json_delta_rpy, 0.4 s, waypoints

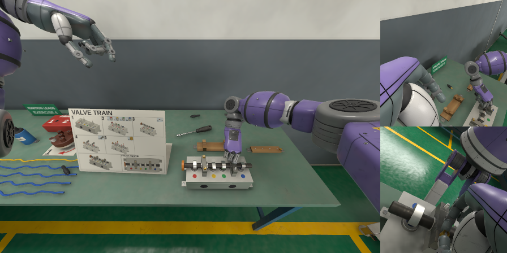R 428 -175 108, -5 1 -100, -98 18 5, 0, tips 18 36 105, 20 56 107, 7 43 68, -10 40 61. L 461 224 488, -40 -49 -77, -77 64 0, 25, tips 15 -19 125, 15 -75 125, 6 -43 74, -10 -40 66. Base. Head 0 42. Camera 116 0 576, 74 0 -67, 0 -100 0

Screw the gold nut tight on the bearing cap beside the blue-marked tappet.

{"right": {"position": {"x": 2.0, "y": 0.0, "z": 0.0}, "rotation": {"roll": -0.2, "pitch": -0.1, "yaw": -42.6}, "thumb": {"thumb_x": 1.2, "thumb_y": 7.1, "thumb_z": -3.3}, "index": {"index_x": 1.3, "index_y": -8.4, "index_z": -4.4}, "middle": {"middle_x": 0.0, "middle_y": 0.0, "middle_z": -4.9}, "ring": {"ring_x": 0.0, "ring_y": 1.0, "ring_z": -3.7}}, "left": {"position": {"x": -0.3, "y": -0.2, "z": -1.1}, "rotation": {"roll": -0.1, "pitch": 0.3, "yaw": 0.0}, "thumb": {"thumb_x": 0.1, "thumb_y": -0.1, "thumb_z": 0.0}, "index": {"index_x": -0.1, "index_y": 0.2, "index_z": 0.0}, "middle": {"middle_x": 0.0, "middle_y": -0.1, "middle_z": 0.2}, "ring": {"ring_x": 0.0, "ring_y": 0.0, "ring_z": 0.1}}, "base": {"forward": 0.5, "left": 0.3, "turn_left": 0.0}, "head": {"pan": -0.7, "tilt": -0.9}}
